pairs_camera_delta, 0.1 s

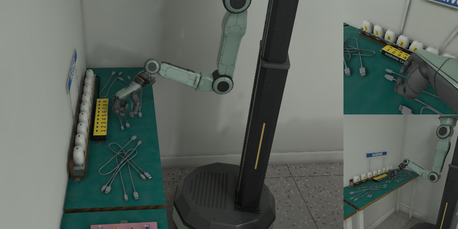R -211 10 1910, -1 97 23, -98 4 -21, 5, tips 22 39 129, 24 74 130, 8 52 90, -13 48 80. Base. Camera 1114, 4 -83 -56

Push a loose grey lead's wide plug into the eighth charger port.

position x=+0 y=+2 z=+0 rotation rx=-0.6 ry=-0.8 rz=-0.5 grip=+1 thumb thumb_x=+0 thumb_y=+0 thumb_z=+1 index index_x=+0 index_y=+0 index_z=+0 middle middle_x=+0 middle_y=+0 middle_z=+0 ring ring_x=+0 ring_y=+0 ring_z=+0 | base forward=+0 left=+0 turn_left=+0.0
